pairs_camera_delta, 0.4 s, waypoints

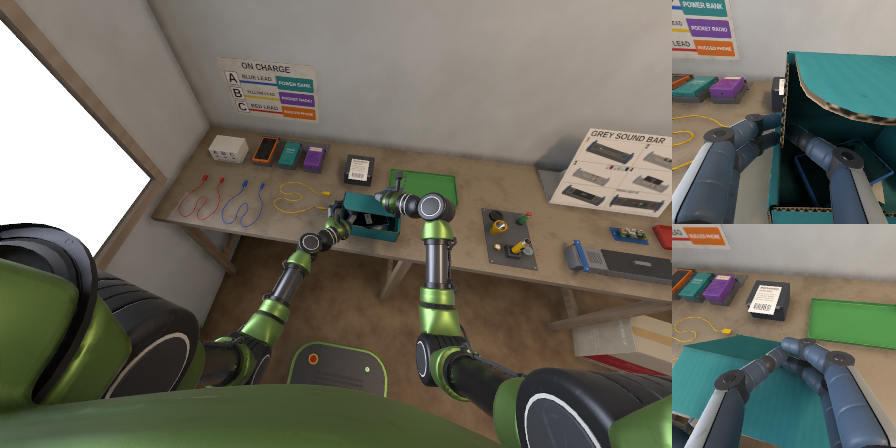R 169 -104 843, -6 -33 94, 100 -8 4, 0, tips 0 -4 145, 12 6 146, -12 4 147. L 29 -66 926, 19 -69 69, 98 21 -7, 3, tips 0 10 143, 12 -11 144, -12 -10 145. Base. Camera 874, 0 -52 -86

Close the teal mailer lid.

R: position x=-5 y=+8 z=+18 rotation rx=+0.0 ry=-0.2 rz=-0.1 thumb thumb_x=+0 thumb_y=+10 thumb_z=-5 index index_x=+0 index_y=-6 index_z=-3 middle middle_x=+0 middle_y=-9 middle_z=-4 | L: position x=-12 y=+31 z=-34 rotation rx=-2.7 ry=+1.7 rz=+3.7 grip=+4 thumb thumb_x=+0 thumb_y=+2 thumb_z=+2 index index_x=+0 index_y=-3 index_z=+3 middle middle_x=+0 middle_y=+1 middle_z=+1 | base forward=+0 left=+0 turn_left=+0.0
